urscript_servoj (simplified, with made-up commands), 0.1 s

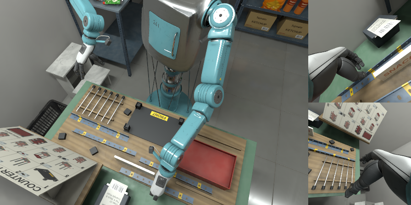R joints 93 38 -94 114 -124 79 -93, 484 -124 1097, -6 8 -99, 99 -10 -7, 96, tips 15 -12 123, 21 106 124, 4 106 125. L joints 48 28 -22 45 23 -51 21, 626 445 909, 0 -1 -100, -93 -38 0, 16, tips 15 -31 125, 24 -62 125, 7 -62 125. Torso joints 417. Base. Camera 695 504 1785, -36 -36 -86, -70 72 -1
right: servoj([1.6289, 0.6673, -1.6406, 1.9876, -2.1654, 1.3840, -1.6169])
right: rq_move(0)
right: set_thumb([0.015, -0.012, 0.123])
right: set_index([0.021, 0.106, 0.124])
right: set_middle([0.004, 0.106, 0.125])
left: servoj([0.8454, 0.4961, -0.3830, 0.7785, 0.4067, -0.8915, 0.3606])
left: rq_move(211)
left: set_thumb([0.015, -0.031, 0.125])
left: set_index([0.024, -0.062, 0.125])
left: set_middle([0.007, -0.062, 0.125])
set_torso([0.417])
set_base([0.000, 0.000, 0.0000])

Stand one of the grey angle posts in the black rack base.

left: servoj([0.8480, 0.4903, -0.3832, 0.7580, 0.4077, -0.8756, 0.3551])
left: rq_move(212)
left: set_thumb([0.015, -0.030, 0.124])
